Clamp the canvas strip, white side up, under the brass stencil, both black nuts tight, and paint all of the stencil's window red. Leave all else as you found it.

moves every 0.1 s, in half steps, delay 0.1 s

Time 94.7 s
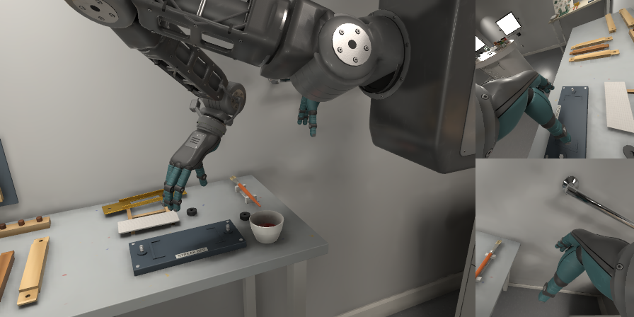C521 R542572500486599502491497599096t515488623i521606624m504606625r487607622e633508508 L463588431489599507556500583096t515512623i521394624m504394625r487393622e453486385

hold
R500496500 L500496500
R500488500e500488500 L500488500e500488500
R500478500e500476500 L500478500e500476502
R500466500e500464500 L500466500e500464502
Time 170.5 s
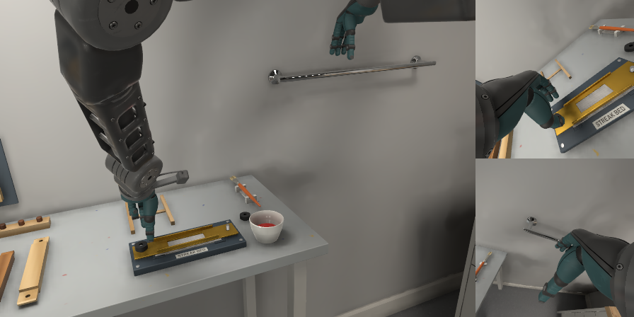C521 R563523497486599502491497600096t515488623i521606624m504606625r487607622e653457509 L445605423494600503529504404042t515482624i524425625m506424626r490460566e467491341

L590488552521506527500
L592492554519506527500
L590498556513506519500
L590506558504506506500
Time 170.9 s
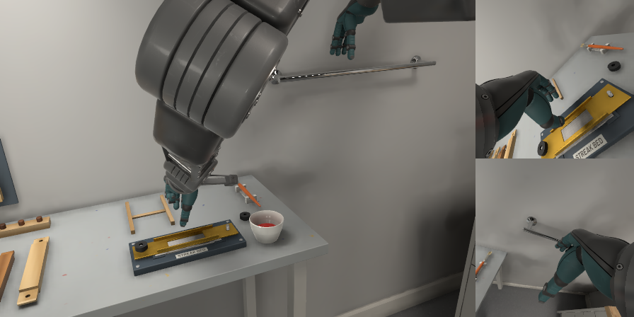C521 R563523497487599502491497600096t515488623i521606624m504606625r487607622e653457509 L463603435476596517522522405042t515482624i524425625m506424626r490460566e490510330

L586516560494506492500e493534536
L582522561485506481500
L576524557481504477500
L570522549481504477500
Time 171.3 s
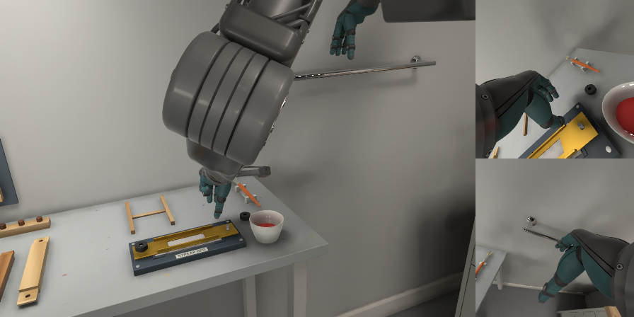C521 R563523497486599502491497600096t515488623i521606624m504606625r487607622e652457509 L481606447483598512520515403042t515482624i524425625m506424626r490460566e493519336

L560520540483504481500
L549516534485504483500
L539514530489504486500
L531510521492502490500
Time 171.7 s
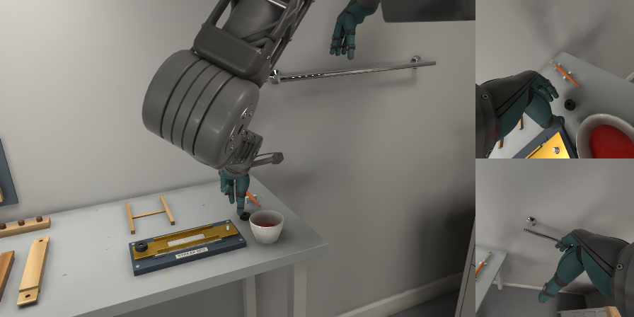C521 R563523497486599502491497600096t515488623i521606624m504606625r487607622e652457509 L493610455496600501518501402042t515482624i524425625m506424626r490460566e486524348

L519506513494500494500
hold
hold
hold
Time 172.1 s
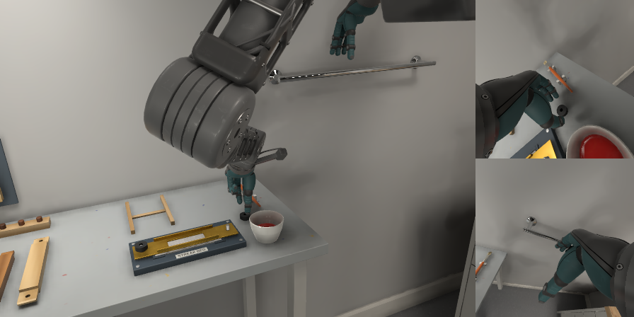C521 R563523497486599502491497599096t515488623i521606624m504606625r487607622e653457509 L497611457499600497518497402042t515482624i524425625m506424626r490460566e485526352

L500502502502502500500
L498506502502506500500
L498512502504510500500
L496522502504512500500
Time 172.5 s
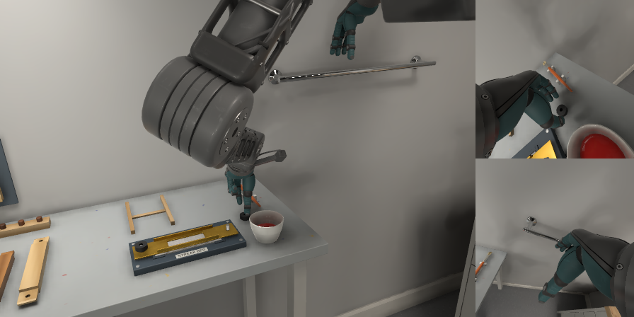C521 R563523497486599502491497600096t515488623i521606624m504606625r487607622e653457509 L497612457499600498516498401042t515482624i524425625m506424626r490460566e484525353

L498532502504512502500
L498532500
L500524500502502500500
L500514500
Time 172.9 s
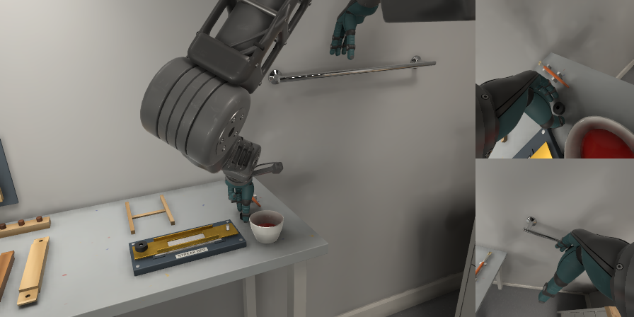C521 R563523497486599502491497600096t515488623i521606624m504606625r487607622e653457509 L496618457498600500509501400042t515482624i524425625m506424626r490460566e483526355

hold
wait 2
Lt500495500i500505500m500506500
hold
Lt500495500i500505500m500506500
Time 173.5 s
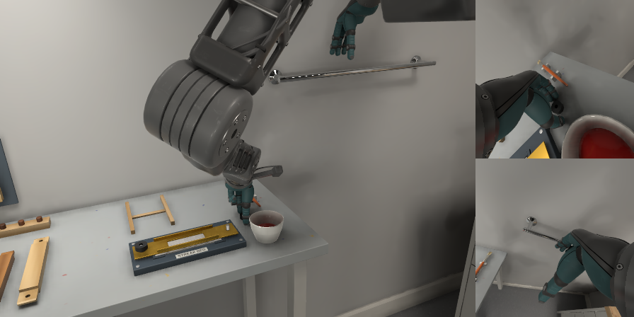C521 R563523497486599502491497600096t515488623i521606624m504606625r487607622e653457509 L496619458499600501509501400040t515481625i524426625m506425626r490460566e484527355

Lt500495500i500505500m500506500
Lt500496500i500505500m500506500
Lt500495500i500505500m500506500
Lt500495500i500505500m500506500
